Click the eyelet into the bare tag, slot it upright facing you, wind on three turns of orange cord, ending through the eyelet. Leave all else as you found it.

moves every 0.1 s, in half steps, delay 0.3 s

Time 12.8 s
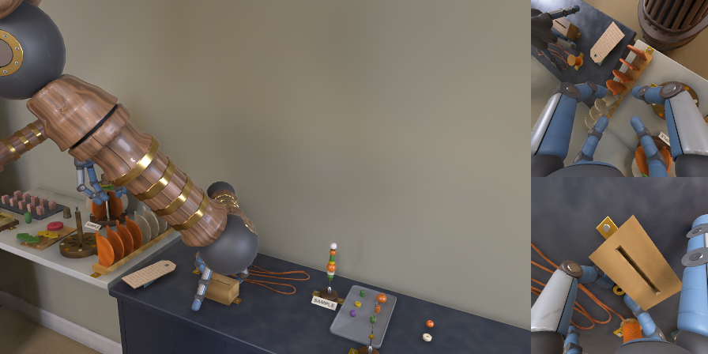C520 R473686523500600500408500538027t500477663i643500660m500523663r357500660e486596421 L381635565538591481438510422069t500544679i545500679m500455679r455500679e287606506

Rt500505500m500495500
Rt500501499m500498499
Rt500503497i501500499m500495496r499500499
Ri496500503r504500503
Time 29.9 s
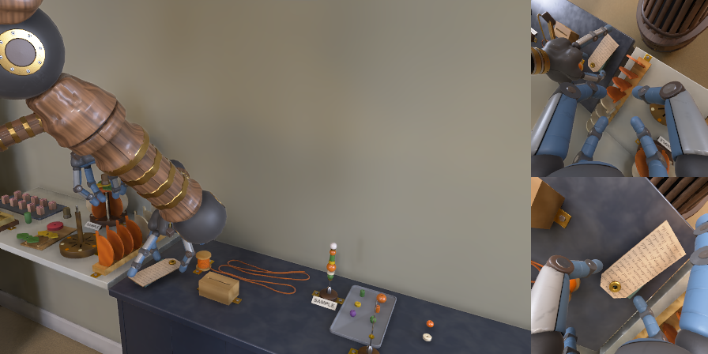C520 R431678539495600492417500556088t500446679i646500657m500554679r354500658e469595446 L381633559538591481437510423070t500545679i545500679m500455679r455500679e272595514

hold
R498500501t500503500m500497500
R496502502t500508500m500491499
R496502502t500512495m500488494
Rt500512492m500488491
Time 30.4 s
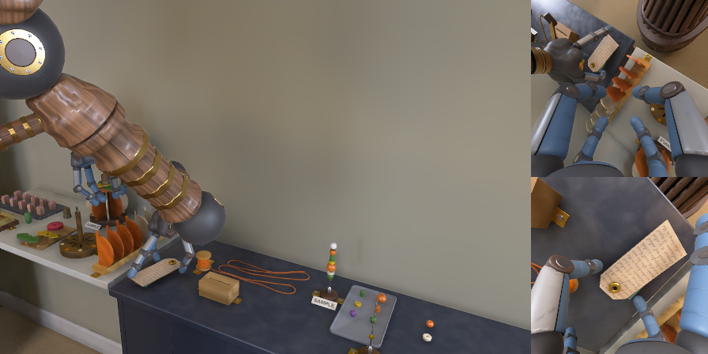C520 R431679539495600493417500556088t500446679i646500657m500554679r354500658e469595446 L381633559538591481437510423070t500545679i545500679m500455679r455500679e272595514

R501498497t500503499i499500501m500496499r501500501
Ri498500502r502500502
Ri497500503r503500503
Rt500502499i497500503m500497499r503500503
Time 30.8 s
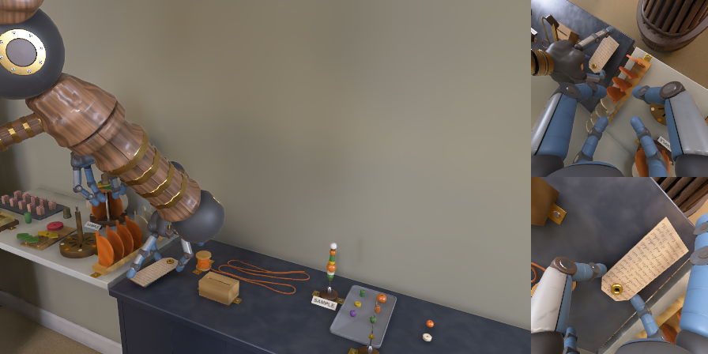C520 R431679540495600492417500556066t500457674i646500657m500543673r354500658e469595447 L381633559538591481437510423070t500545679i545500679m500455679r455500679e272595514

Ri497500502
Rr501500500 Lt500503501i505500502m500497501r495500502
Lt500519505i523500504m500482505r477500504
Rr499500499 Lt500543505i557500502m500458505r443500502
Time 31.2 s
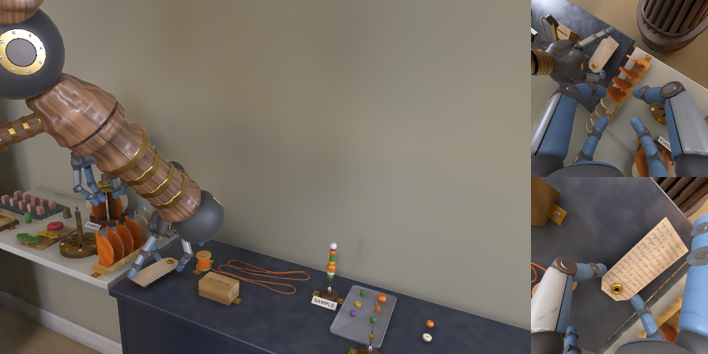C520 R431679540495600493417500556067t500456676i643500660m500543676r357500660e469595447 L381633559538591481437510423070t500545679i545500679m500455679r455500679e272595514

Lt500555500i580500488m500444500r420500488
Lt500545495i572500480m500452495r428500480
Lt500526494m500471494
Li521500487r479500487
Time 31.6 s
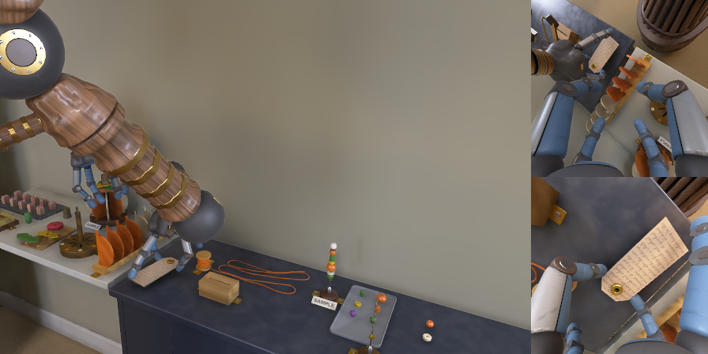C520 R431679540495600493417500556067t500456676i641500661m500543675r361500664e469595447 L381633559538591481437510423125t500574685i580500684m500429685r420500684e272595514

Lt500504499i512500491r488500491
Li509500493r491500493
hold
R501494497 Lt500490500m500505500
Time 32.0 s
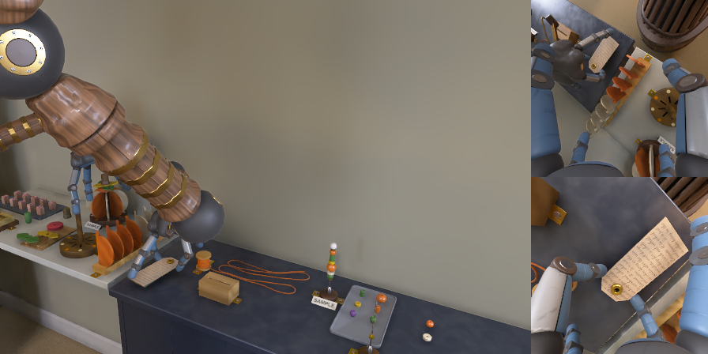C520 R431679540495600493417500556067t500457676i641500661m500543675r359500662e469595447 L381633559538591481437510423195t500609679i638500664m500391679r362500664e272595514

R500490496 Lt500487500m500511500
R500480496e509490507 Lt500488500m500511500
R498470494 Lt500492499m500510499
R497460493 Lt500495500m500510500
